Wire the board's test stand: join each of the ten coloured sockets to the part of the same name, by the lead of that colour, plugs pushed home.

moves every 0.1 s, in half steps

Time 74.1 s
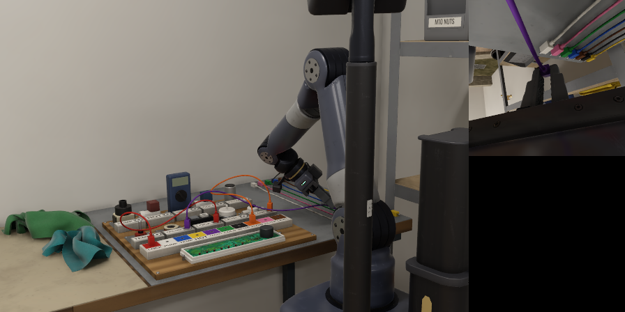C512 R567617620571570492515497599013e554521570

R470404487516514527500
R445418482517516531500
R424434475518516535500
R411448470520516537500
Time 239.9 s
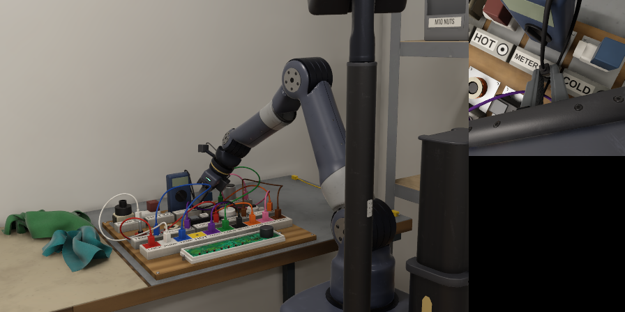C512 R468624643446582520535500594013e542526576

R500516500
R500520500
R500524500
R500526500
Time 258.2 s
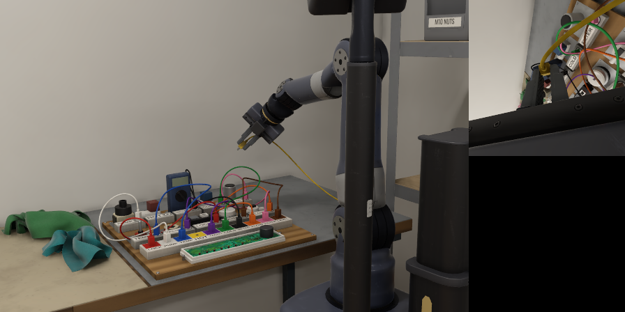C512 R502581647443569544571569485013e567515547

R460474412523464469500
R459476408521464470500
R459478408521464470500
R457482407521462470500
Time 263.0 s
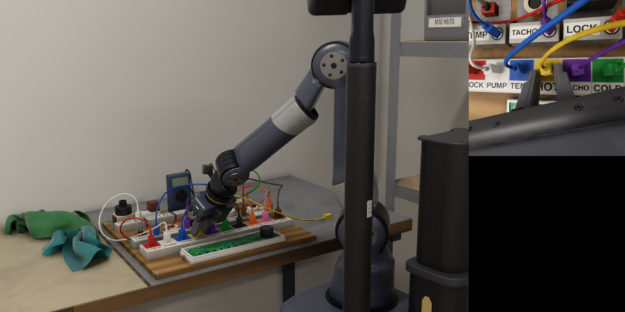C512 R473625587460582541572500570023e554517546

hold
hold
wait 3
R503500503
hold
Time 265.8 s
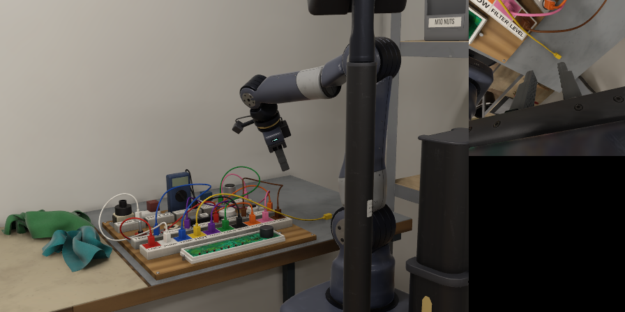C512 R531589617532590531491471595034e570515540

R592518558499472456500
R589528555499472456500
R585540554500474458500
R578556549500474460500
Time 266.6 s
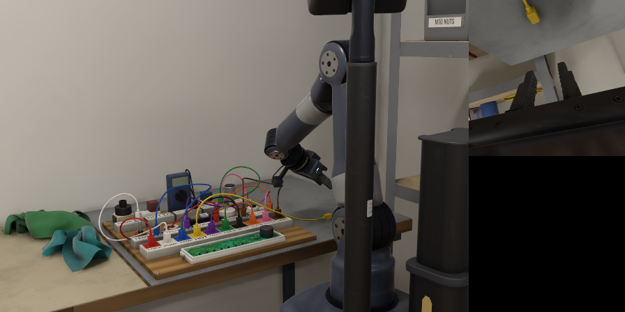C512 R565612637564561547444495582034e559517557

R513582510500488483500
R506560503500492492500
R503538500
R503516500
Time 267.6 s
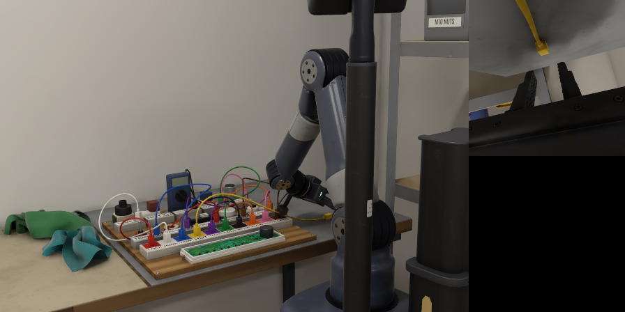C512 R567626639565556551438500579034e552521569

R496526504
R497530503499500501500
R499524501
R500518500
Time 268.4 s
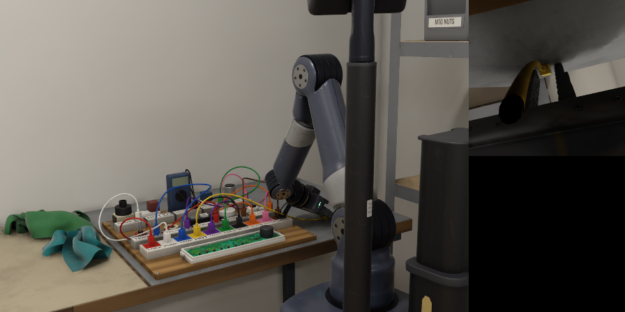C512 R566634639565557550438500579025e548524576

R501500501500500500475
hold
R500500500
hold
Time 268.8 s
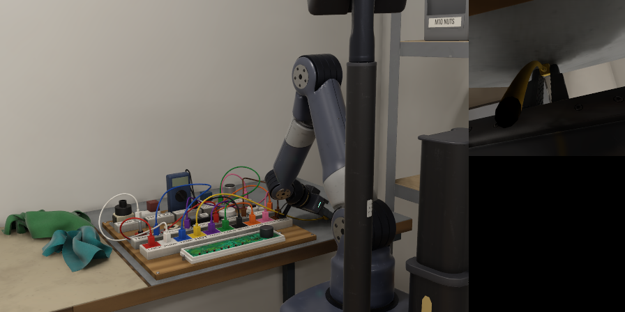C512 R566634639565557550438500579013e548525576

hold
hold
R501480499
R501456499500500503500
R501426499501504507500
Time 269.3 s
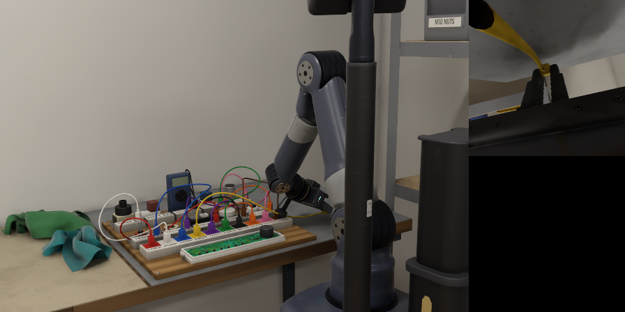C512 R566628639564558550439499579013e550522572

R501402499501510513500
R499394496501514518500
R489394497501516524500
R467402496504518527500
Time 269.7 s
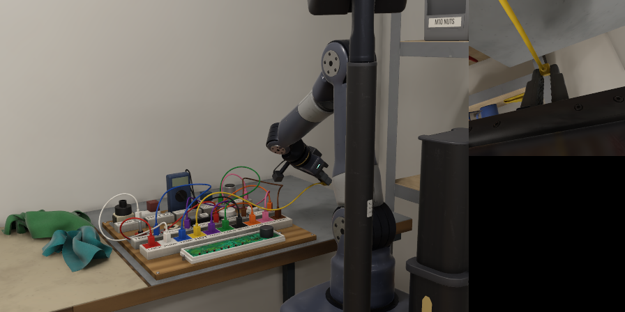C512 R564605639560567545448489585013e562516554

R445410496504520530500
R425426496503522531500
R411436496501524533500
R404450494503524534500
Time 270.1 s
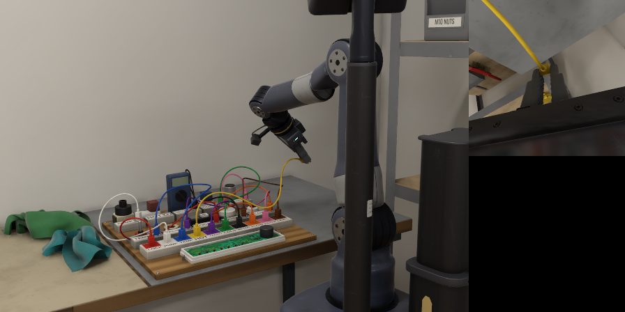C512 R547589638550578537467477592013e564516549

R401458494504524535500
R395464494504524535500
R393468494503526537500
R393472494504526538500
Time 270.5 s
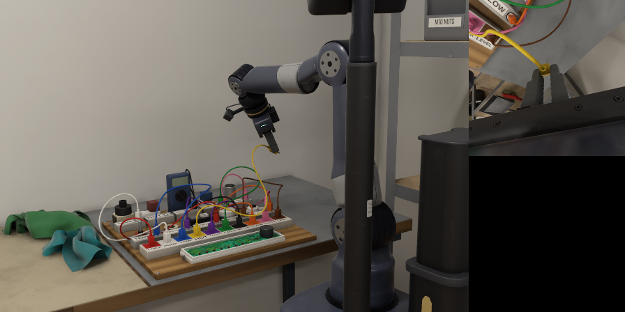C512 R524582636534589532492469595013e560516553

R394472496506526540500
R393472494504528541500
R393474494503528540500
R393480494504526538500
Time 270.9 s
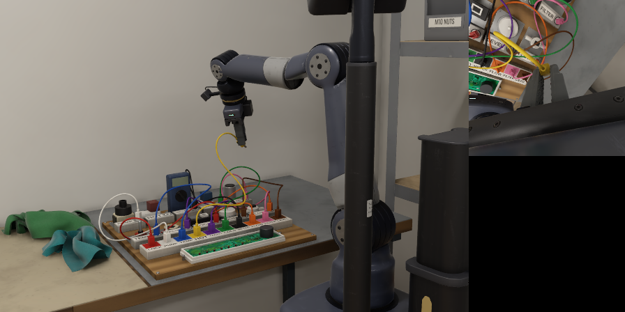C512 R501576635514594530521468592013e554518557

R388484496506526540500
R388492496504526538500
R391500496504526538500
R393516494504526538500
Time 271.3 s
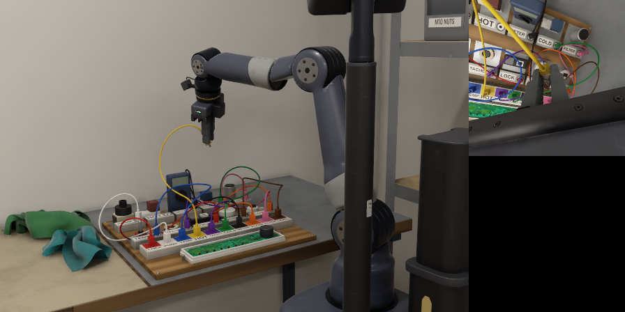C512 R476575634493594533547474585013e547520560

R395530494504524535500
R402550496504524535500
R415568497504522533500
R431588499504520533500
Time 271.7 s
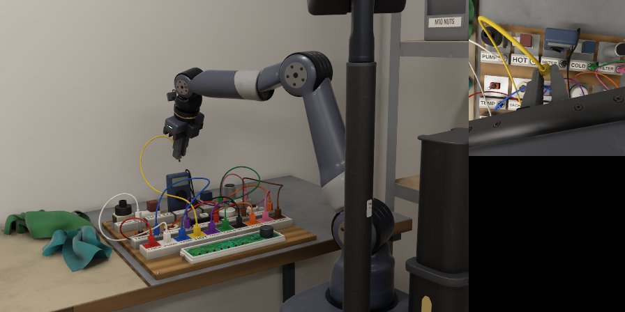C512 R458584633479590537564484575013e540522562

R449598500504520530500
R466604500504518527500
R477608500504516524500
R492600500503510517500
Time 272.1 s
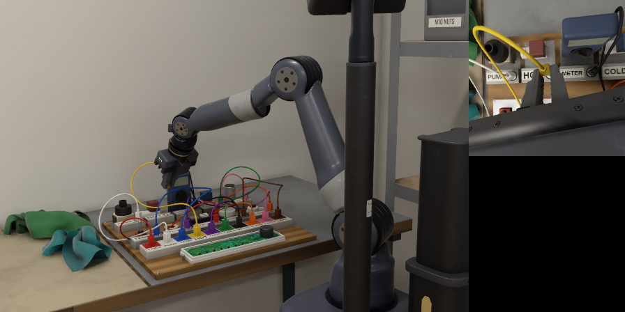C512 R448609632466583544576498565013e535525564

R500586500501506510500
R503560500500504506500
R503536500
R503514500
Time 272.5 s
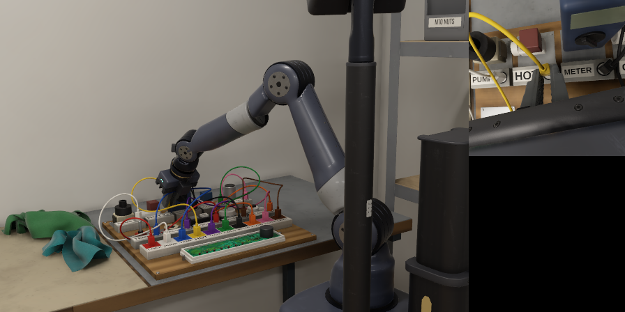C512 R448621632464582544578500563013e531527566

R503504500
hold
hold
hold
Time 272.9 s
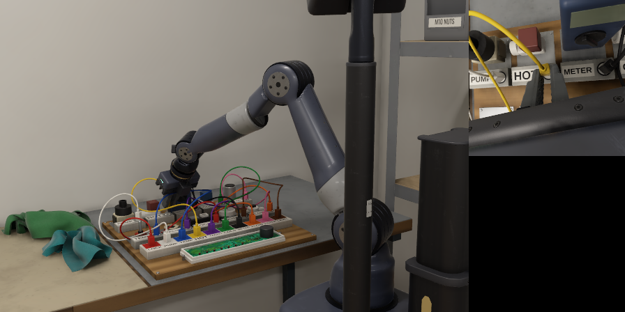C512 R448621632464582544578500563013e531527567

hold
hold
R501506499
R501512496
R501514496
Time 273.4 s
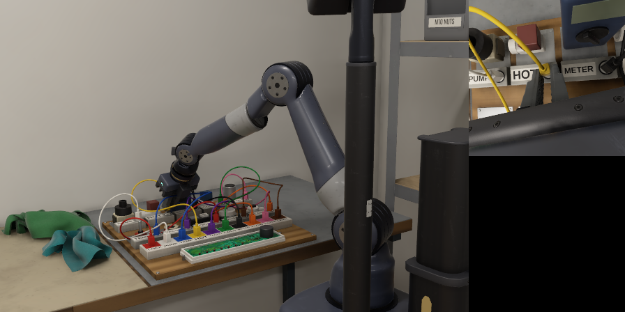C512 R448623632464582544578500563013e530528567

R501512499
R501512501
R503514500
R503516500
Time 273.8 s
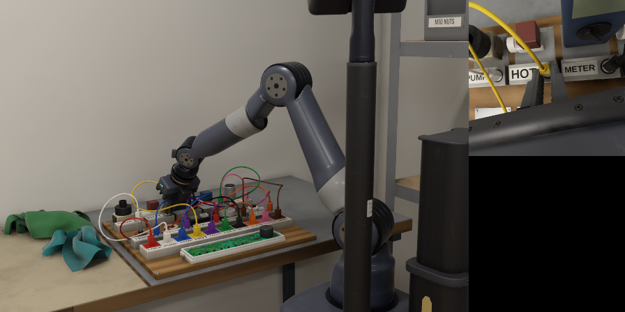C512 R448624632463581545577500563013e529528567

hold
hold
R501516501
R501522501
R501526501
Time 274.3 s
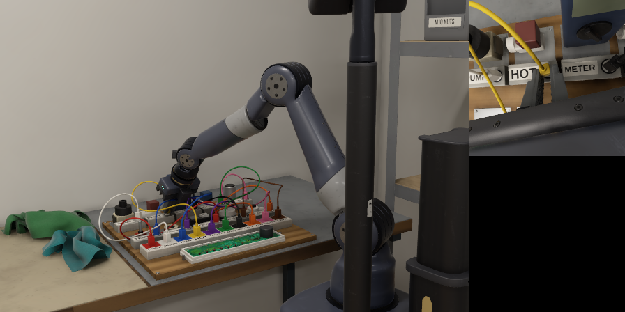C512 R448625632463581545578500563013e529528567

R501530501
hold
hold
R501512501
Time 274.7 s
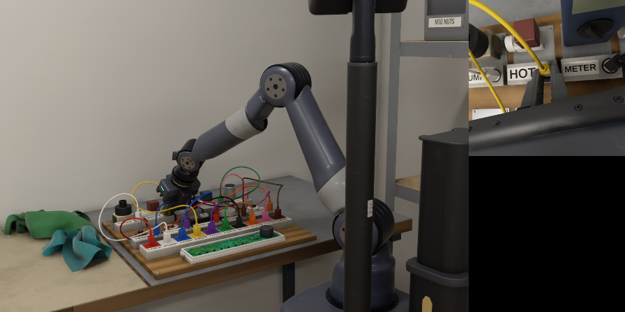C512 R448626632463581545577500563013e529529568

R501504501497500497510
R501500501
hold
hold
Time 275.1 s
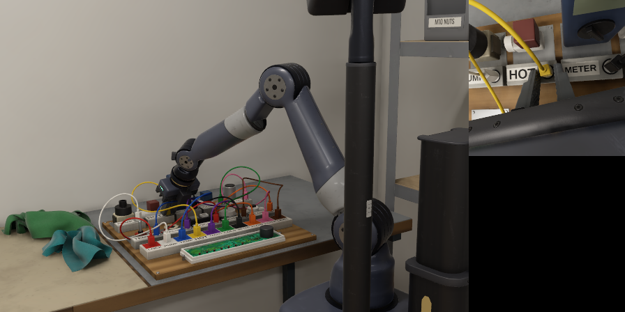C512 R448626632464582545577500563023e529529568

hold
hold
R507486493
R514472486
R521450476
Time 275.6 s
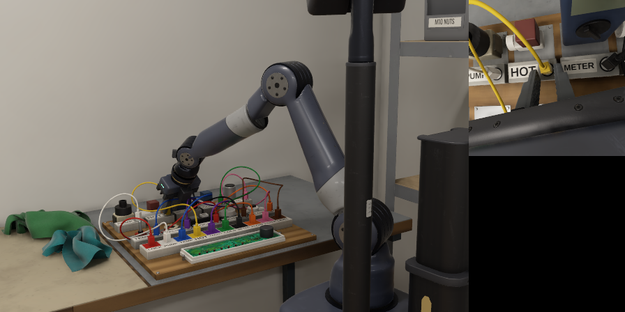C512 R449623631464582545578500563023e531527566

R525434472500500500527
R525424472
R523420475
R520418477
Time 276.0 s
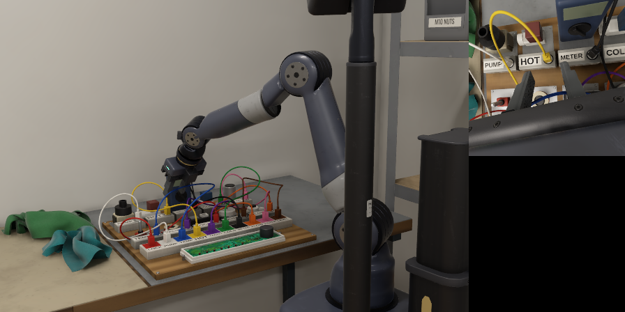C512 R454608625464582545578500563045e541521559

R518418482
R516426484
R511436486
R508454489
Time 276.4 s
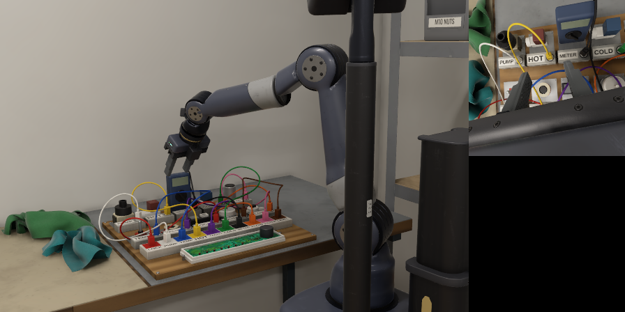C512 R457592621464582545578500563050e549518554

R506472494
R504488499
hold
hold
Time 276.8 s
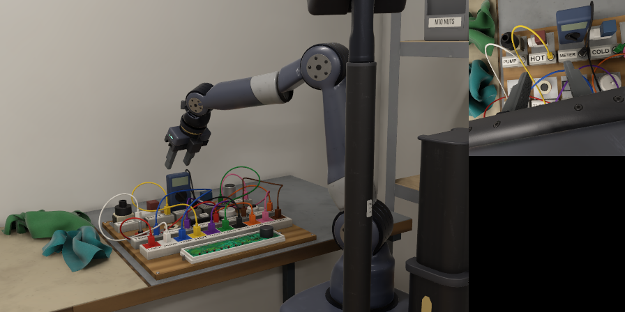C512 R457588620464582545578500563050e550518552

hold
hold
hold
hold
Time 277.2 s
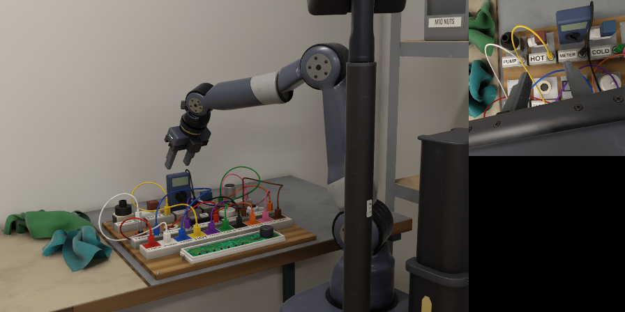C512 R457588621464582545578500563050e550518553

hold
hold
hold
hold
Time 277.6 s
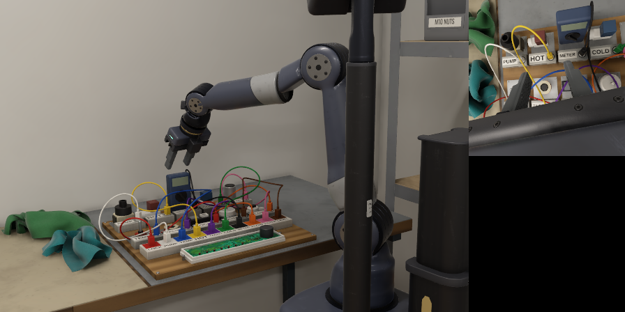C512 R457588621464582545578500563050e550518553

hold
hold
hold
hold
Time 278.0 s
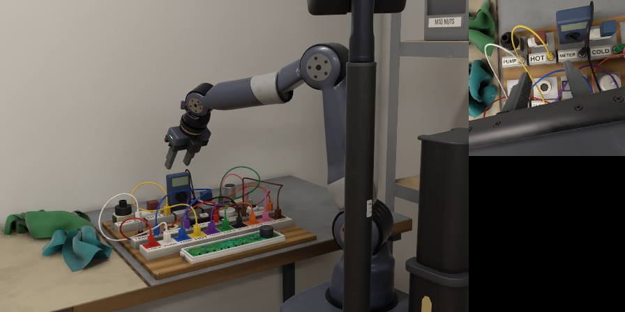C512 R457588621464582545578500563050e550518553

done
